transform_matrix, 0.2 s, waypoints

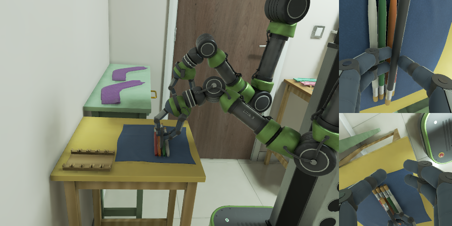R 445 -185 109, 0 0 -100, -96 30 0, 23, tips 0 -21 145, 12 19 146, -12 19 146. L 528 5 46, 42 0 -91, 91 0 42, 7, tips 0 11 145, 12 -12 147, -12 -14 146. Base. Camera 580 752 465, -9 -91 -41, -100 6 8
right matrix: -0.297 -0.955 0.003 0.445 -0.955 0.297 0.003 -0.185 -0.004 -0.002 -1.000 0.109; gripper: 0.023; thumb: 0.000 -0.021 0.145; index: 0.012 0.019 0.146; middle: -0.012 0.019 0.146
left matrix: 0.001 0.905 0.425 0.528 1.000 -0.001 0.001 0.005 0.001 0.425 -0.905 0.046; gripper: 0.007; thumb: 0.000 0.011 0.145; index: 0.012 -0.012 0.147; middle: -0.012 -0.014 0.146
base: 0.000 0.000 0.000

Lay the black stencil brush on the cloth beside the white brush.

right matrix: -0.296 -0.955 0.004 0.445 -0.955 0.296 0.003 -0.185 -0.004 -0.003 -1.000 0.109; gripper: 0.024; thumb: 0.000 -0.021 0.146; index: 0.012 0.020 0.146; middle: -0.012 0.020 0.146
left matrix: 0.001 0.900 0.435 0.493 1.000 -0.002 0.002 -0.010 0.002 0.435 -0.900 0.034; gripper: 0.000; thumb: 0.000 0.002 0.141; index: 0.012 -0.005 0.144; middle: -0.012 -0.007 0.143
